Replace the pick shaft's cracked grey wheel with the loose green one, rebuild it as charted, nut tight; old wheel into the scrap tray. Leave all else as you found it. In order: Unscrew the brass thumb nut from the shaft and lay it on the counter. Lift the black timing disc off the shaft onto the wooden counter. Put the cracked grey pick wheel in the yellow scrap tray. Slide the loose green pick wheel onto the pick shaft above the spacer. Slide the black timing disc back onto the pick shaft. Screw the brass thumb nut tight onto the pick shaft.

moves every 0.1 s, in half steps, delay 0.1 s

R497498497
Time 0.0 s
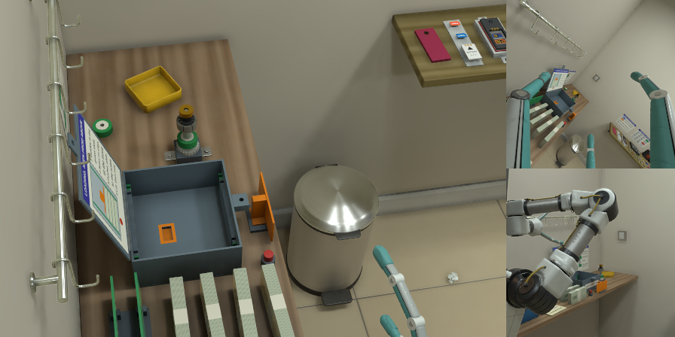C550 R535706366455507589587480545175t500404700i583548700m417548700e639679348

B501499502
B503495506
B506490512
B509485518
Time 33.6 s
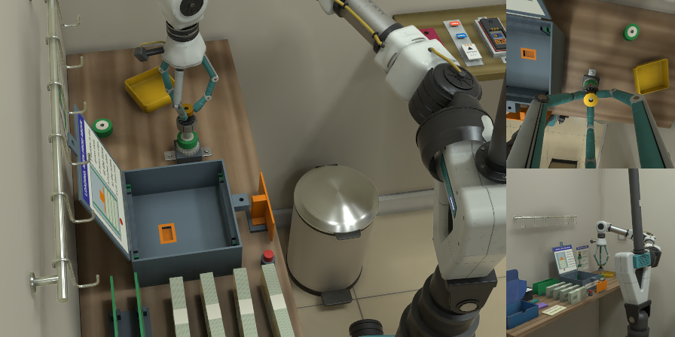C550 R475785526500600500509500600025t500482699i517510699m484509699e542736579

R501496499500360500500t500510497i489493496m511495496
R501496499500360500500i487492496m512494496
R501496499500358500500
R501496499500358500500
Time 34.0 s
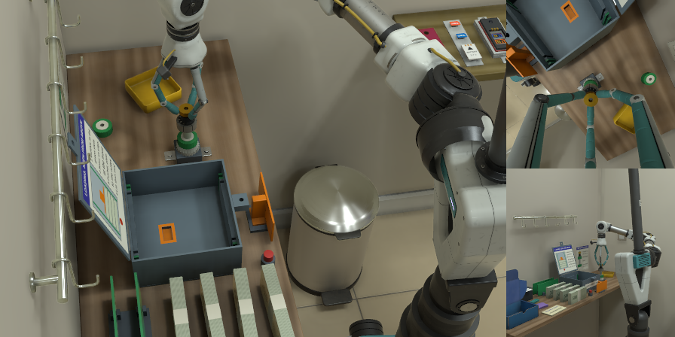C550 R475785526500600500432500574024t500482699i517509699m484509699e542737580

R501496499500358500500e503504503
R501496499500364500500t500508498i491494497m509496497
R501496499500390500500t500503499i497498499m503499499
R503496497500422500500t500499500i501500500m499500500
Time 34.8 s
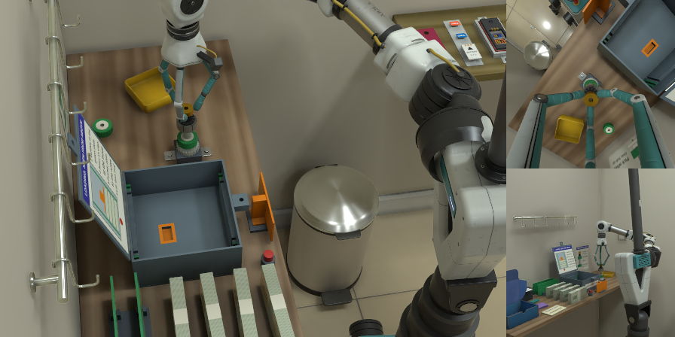C550 R475785526500600500407500464029t500480699i519511699m482510699e541738580

hold
R501498499501506501500t500498500i502501500m498502500
R501498499501528501500
R503498497500558500500t500498500m498501500
R503496497500594500500i501501500e504494501
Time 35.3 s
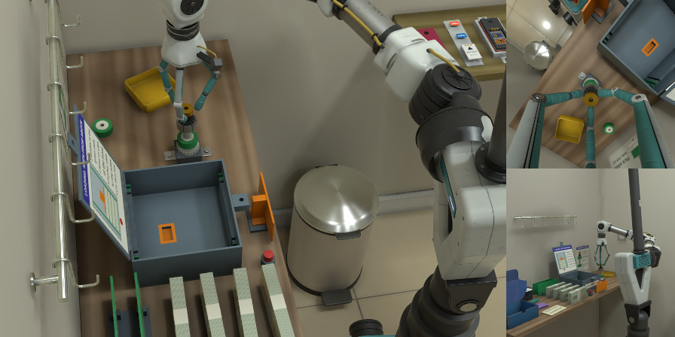C550 R475785526500600500405500468034t500477699i521512700m480512699e541738580

R503496497500620500500m499500500
R503496497500634500500
R503498497500638500500
R501500499500640500500
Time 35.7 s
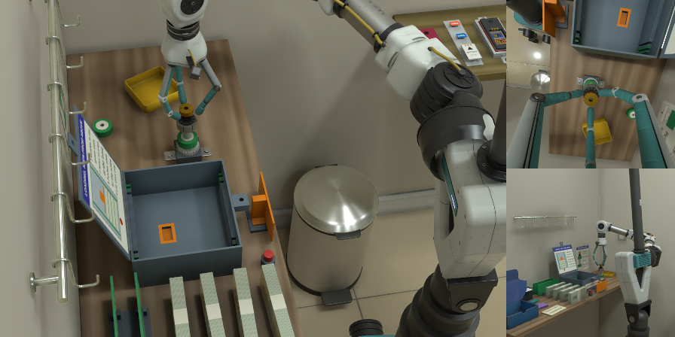C550 R475784526500600500402500520036t500476699i522512700m479512699e541737579

R501498499501640501500e501498501
R503496497501640501500
R503496497501640501500
R501496499499642501500e507494504
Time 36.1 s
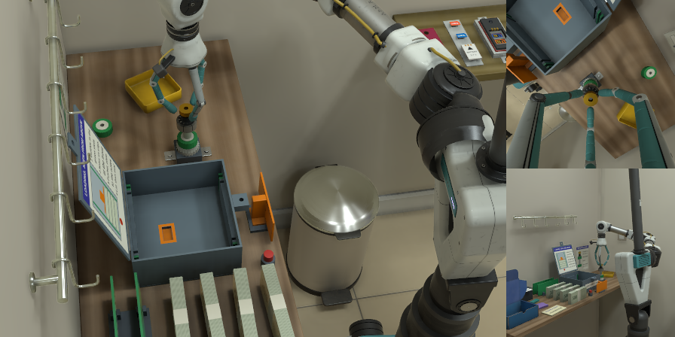C550 R475785526500600501458499591036t500476699i522512700m479512699e541737579

R503496497499642501500
R503496497499640501500
R503496497500640500500
R501498499500640500500
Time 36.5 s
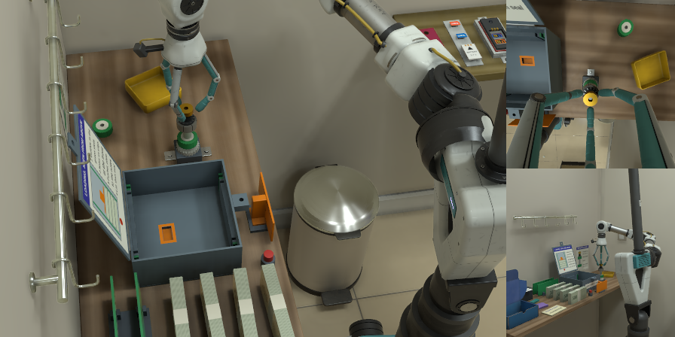C550 R475785526500600500530500596036t500476699i522512700m479512699e542736580

R501498499500642500500e506494503
R501498499501642501500
R503496497501640501500
R503498497500640500500
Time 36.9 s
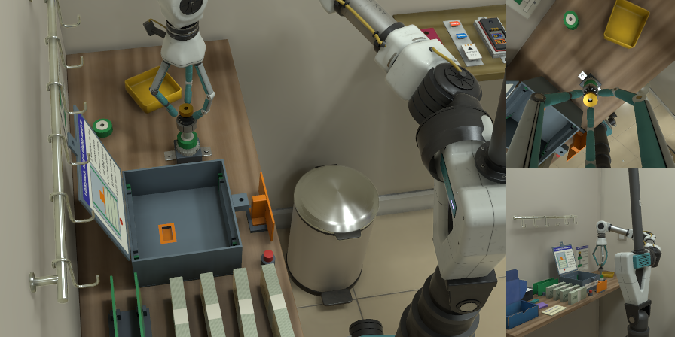C550 R475785526500600500595500533036t500476699i522512700m479512699e542735580

R503498497500640500500
R501498499500642500500
R503496497500640500500e501496501
R503496497500640500500
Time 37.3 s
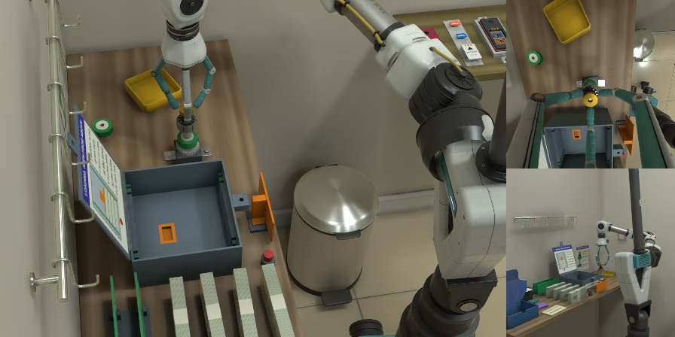C550 R475785526500600500588500452036t500476699i522512700m479512699e542735580

R501496499500640500500
R501496499500642500500e506492503
R503496497500642500500
R503498497501640501500
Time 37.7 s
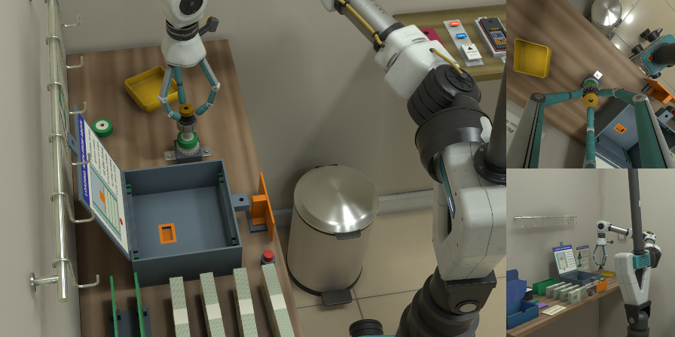C550 R475785526500600500524500403036t500476699i522512700m479512699e543734580

R503500497500636500500t500502500i497499500m502499500
R501500499500610500500t500505500i495497500m504498500
R501498499500580500500m504498500
R503496497500544500500t500500501i499499500m501500500
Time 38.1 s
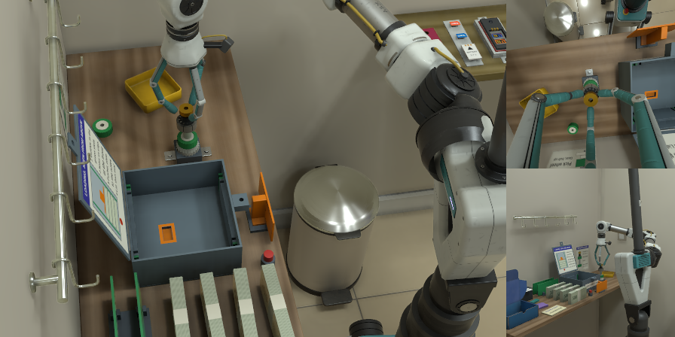C550 R475785526500600500447500415031t500478699i519511700m480511699e543733580

Rt500503499i494497498m505497499
Rt500506498i492496497m507496498
Rt500504498i494497498m505497498
Rt500504499i493496498m506497498
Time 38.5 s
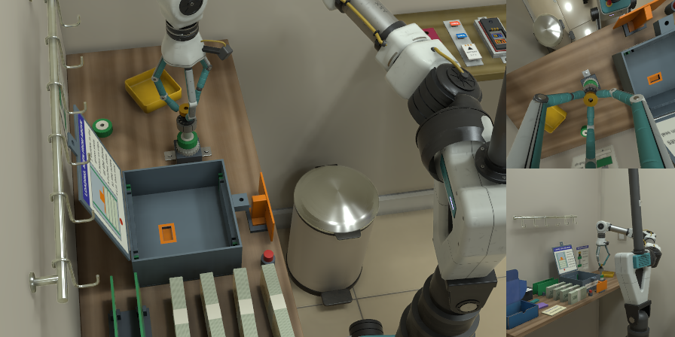C550 R475785526500600500432500427027t500480699i517509699m483510699e543733579

R501496499501494501500t500506498i491495497m508495497
R501496499501472501500m509495497
R501496499500440500500i490495497
R501496499500406500500e503502503
R501496499500380500500i490494496m509495497
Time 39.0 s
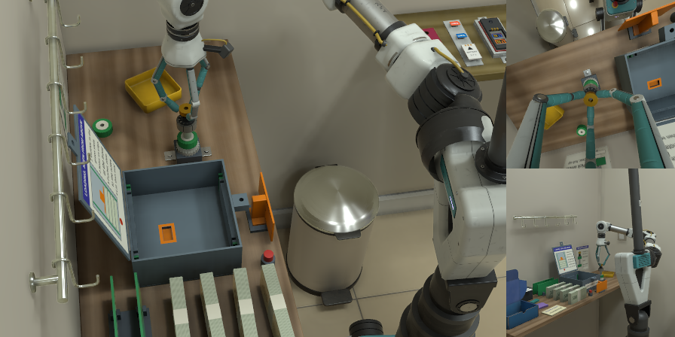C550 R475785526500600501443500418025t500481699i517509699m483509699e543733580

R503496497500366500500t500506498
R503496497500360500500i489493496m510495497
R501496499500360500500t500507498
R501496499500360500500e503502503
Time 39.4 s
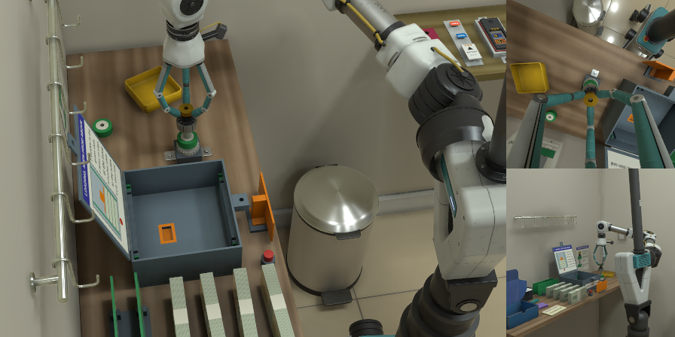C550 R475785526500600500514500401025t500481698i516509699m483509699e543734580

R503496497500360500500m511495496
R503496497501360501500i489493496
R503496497501358501500m512494496
R503496497500358500500t500508498i488493496
